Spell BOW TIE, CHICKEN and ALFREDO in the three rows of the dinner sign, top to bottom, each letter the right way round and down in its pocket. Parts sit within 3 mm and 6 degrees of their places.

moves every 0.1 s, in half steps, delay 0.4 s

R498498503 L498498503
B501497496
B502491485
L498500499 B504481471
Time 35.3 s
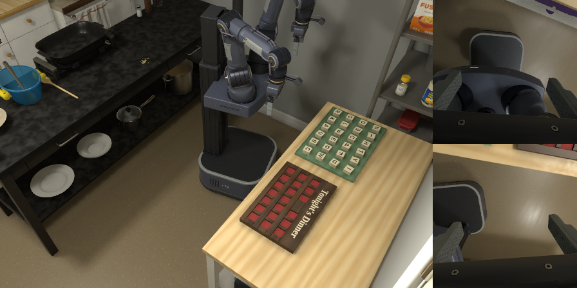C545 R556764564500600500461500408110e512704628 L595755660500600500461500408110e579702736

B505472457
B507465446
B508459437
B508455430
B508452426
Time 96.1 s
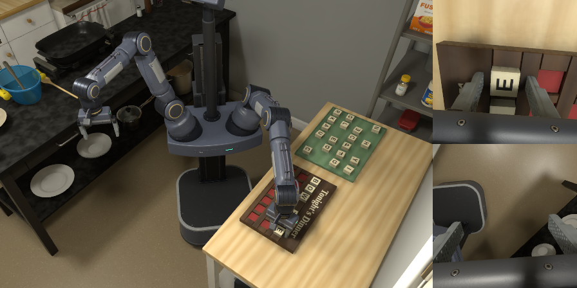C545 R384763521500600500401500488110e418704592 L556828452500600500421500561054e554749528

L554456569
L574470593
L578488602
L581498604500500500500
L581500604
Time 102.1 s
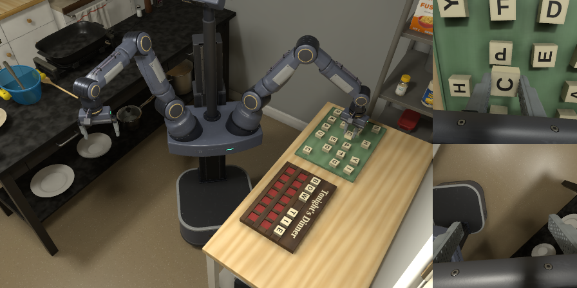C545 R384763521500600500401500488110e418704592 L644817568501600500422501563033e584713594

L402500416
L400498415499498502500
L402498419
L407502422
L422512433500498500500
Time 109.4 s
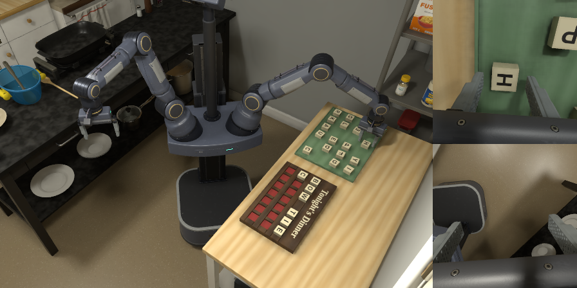C545 R384763521500600500401500488110e418704592 L671828569500600500420500560054e604731586

L499498502
L499498502500500500470
hold
hold
hold
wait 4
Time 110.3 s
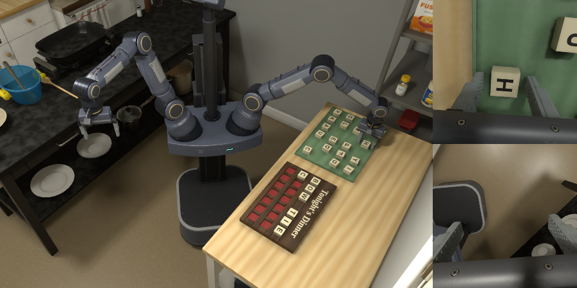C545 R384763521500600500401500488110e418704592 L671831569500600500420500560054e605732585

L499494502
L499476502
L494456499
L468438480
L437434461
L411454443
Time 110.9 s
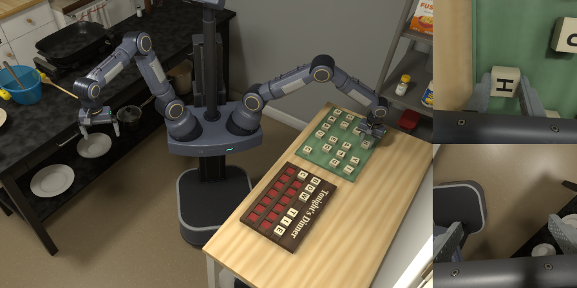C545 R384763521500600500401500488110e418704592 L671830569500600500420500560033e605732586

L396482433
L389496429
L385498427
L387498428499502502500
L390498427
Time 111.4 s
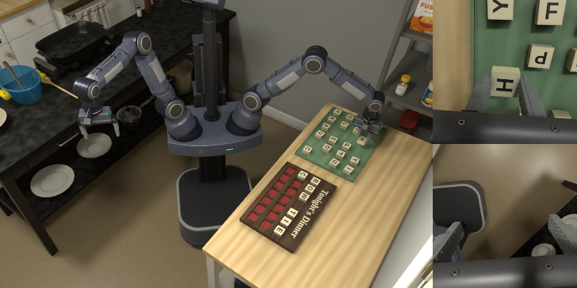C545 R384763521500600500401500488110e418704592 L659817561500600500420500560033e595721587

L390500427
L389500429
L389498429
L387498428
L390498430
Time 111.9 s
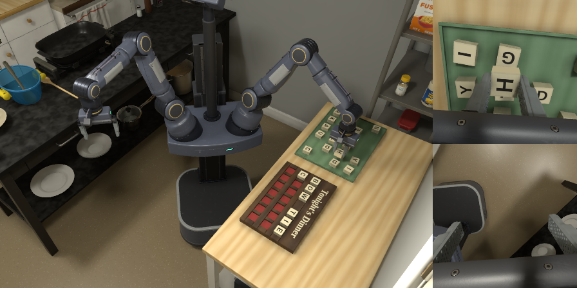C545 R384763521500600500401500488110e418704592 L625817539500600500420500561033e582713587

L396502433
L411510443
L428520453
L454526472
L478524486
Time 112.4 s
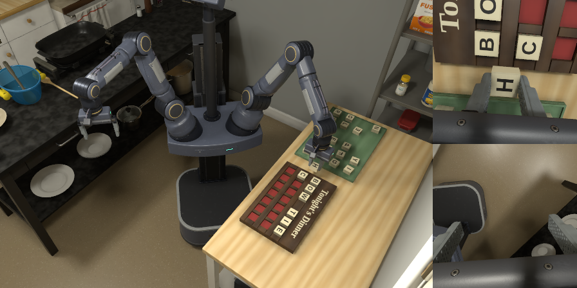C545 R384763521500600500401500488110e418704592 L595817520500600500421500561033e576712579

L493514496
hold
hold
hold
L501498503
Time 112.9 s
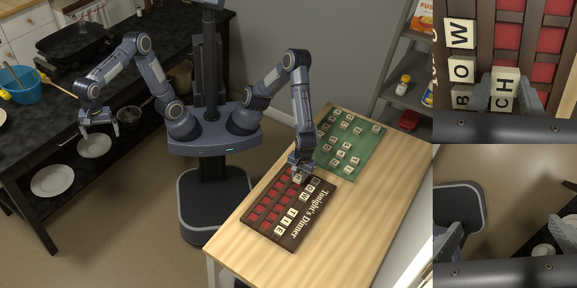C545 R384763521500600500401500488110e418704592 L581822511500600500421500561033e575714571

hold
L502498504
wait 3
L502512501
L502524501
L499526502
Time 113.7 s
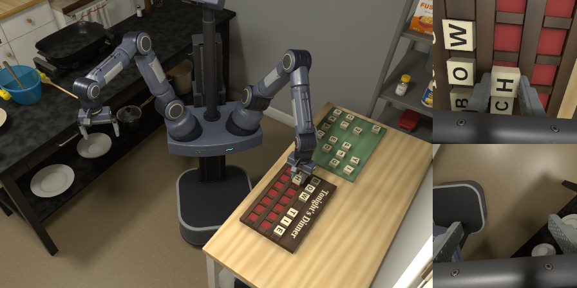C545 R384763521500600500401500488110e418704592 L581823511500600500420500561033e575714571

L499520502
L501510503
hold
L501500503
hold
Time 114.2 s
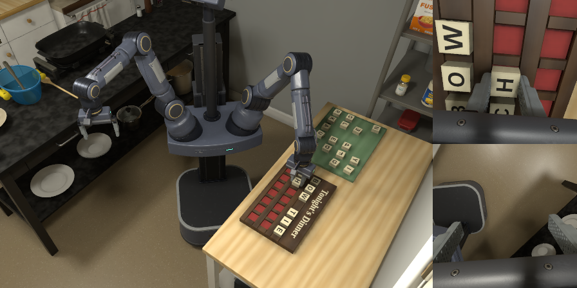C545 R384763521500600500401500488110e418704592 L581827511500600500421500561033e575716569

L499500502500500500521
hold
hold
hold
hold
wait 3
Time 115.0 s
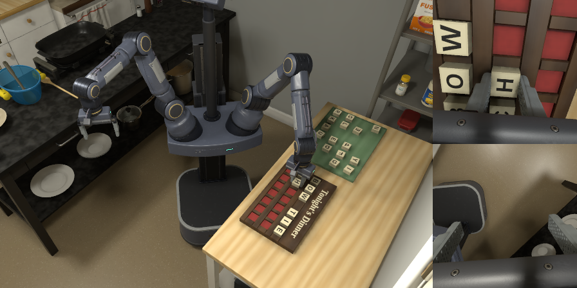C545 R384763521500600500401500488110e418704592 L581828511500600500421500561047e575716568

L503480502
L511460505
L544450516
L581454529500502500500
L606472537500506500500
L615492538500506500500
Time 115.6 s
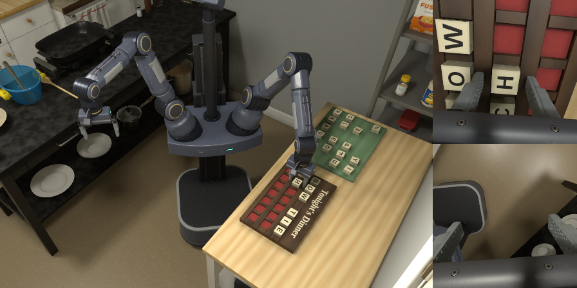C545 R384763521500600500401500488110e418704592 L582826511500600500421500561054e575716569

L620500541500506500500
L620500541500506500500
L619498543501506498500
L613502542499506497500
L597510534498506499500
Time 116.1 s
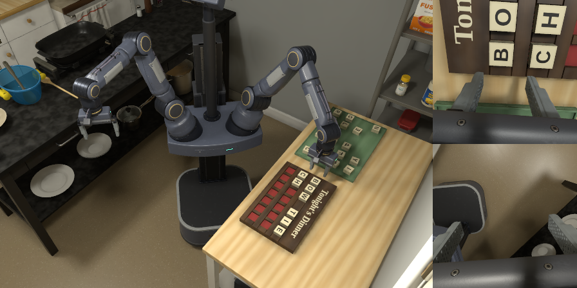C545 R384763521500600500401500488110e418704592 L606818519500600500423500563054e580714578

L583518530
L550522519500502500500
L524522510
L508512502
hold
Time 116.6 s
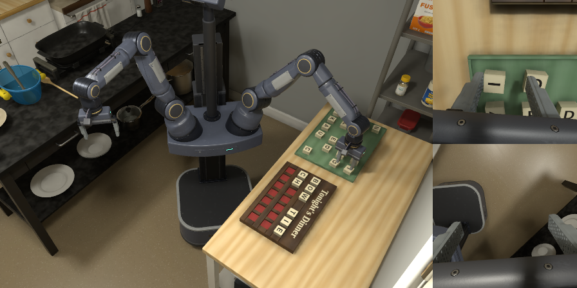C545 R384763521500600500401500488110e418704592 L638820529500600500426500568054e591722578

L499498502
hold
hold
hold
L497498501
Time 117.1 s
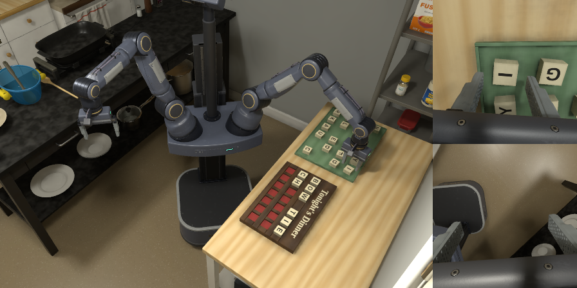C545 R384763521500600500401500488110e418704592 L642823530499600500427500568054e594724576

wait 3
L499516502
L499534502
L499534502
L499522502
L499510502
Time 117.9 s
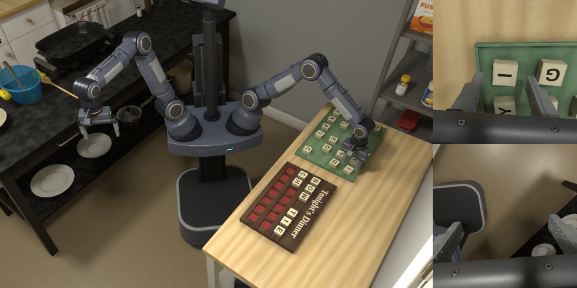C545 R384763521500600500401500488110e418704592 L641824530500600500427500568054e594724576

hold
hold
hold
L499498502500500500470
hold
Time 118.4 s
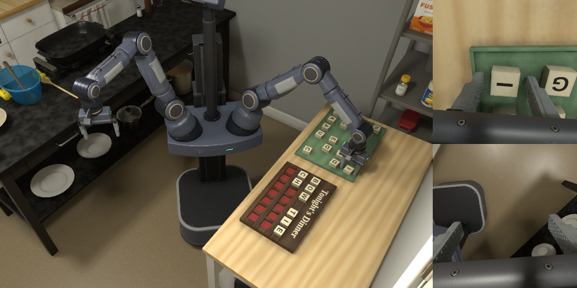C545 R384763521500600500401500488110e418704592 L641830530500600500427500568054e595726574

hold
hold
hold
hold
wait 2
L499486502
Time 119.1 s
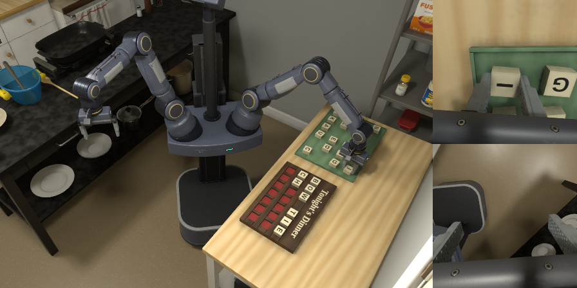C545 R384763521500600500401500488110e418704592 L641831530500600500427500568033e595727574

L499468502
L483448494
L453434481
L421442468501498498500
L398468456500496500500
L385490450500494500500
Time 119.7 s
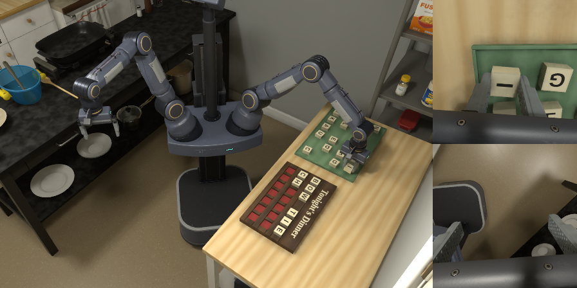C545 R384763521500600500401500488110e418704592 L641826530500600500427500568033e595725575

L382498451500494500500e461482483
L382498451500496500500
L381498450499496502500
L387500451499494502500
L388500452
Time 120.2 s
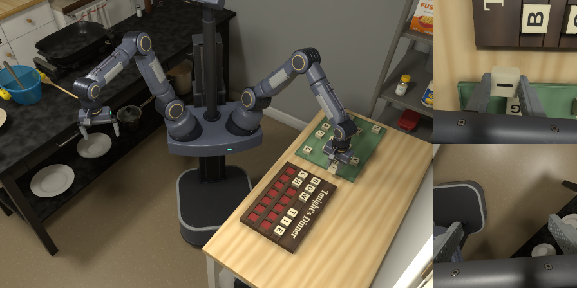C545 R384763521500600500401500488110e418704592 L617817520501600500425501566033e584717577

L398506456502496501500
L416516465500496500500
L439524474
L463526487499498502500
L486520496
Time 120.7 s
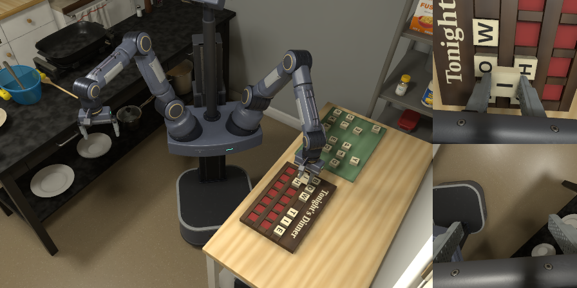C545 R384763521500600500401500488110e418704592 L583817505501600500421500562033e574715569

hold
hold
hold
hold
hold
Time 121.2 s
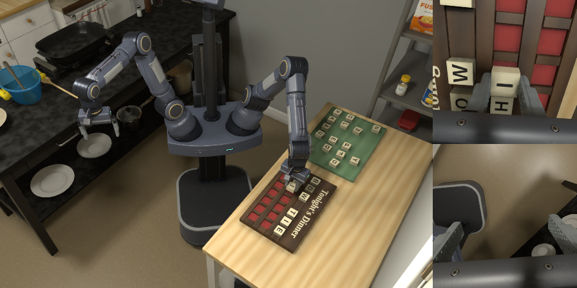C545 R384763521500600500401500488110e418704592 L573823501500600500420500561033e571717564

L503500502
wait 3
L499510502
L499522502
L499524502
L500520500
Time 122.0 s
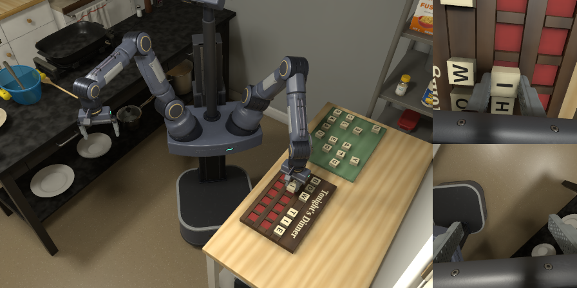C545 R384763521500600500401500488110e418704592 L574823501500600500421500561033e571717563

L501510503
hold
hold
L502500501500500500521
hold
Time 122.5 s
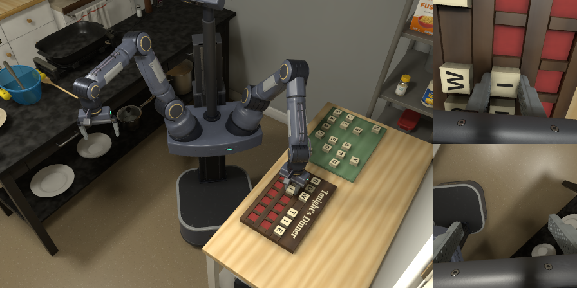C545 R384763521500600500401500488110e418704592 L574828501500600500421500561033e571718561

hold
hold
hold
hold
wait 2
L500478504
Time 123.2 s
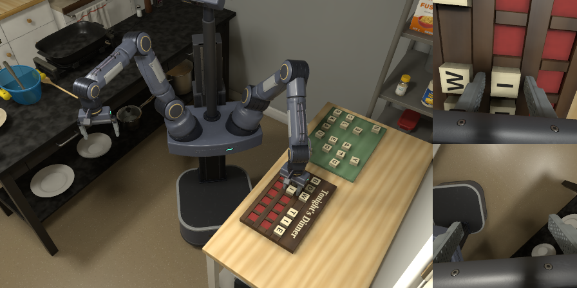C545 R384763521500600500401500488110e418704592 L574828501500600500420500561054e572719561

L504458512
L518450547500498500500
L536456583
L548474609500498500500
L552490621500496500500
L554498625500496500500
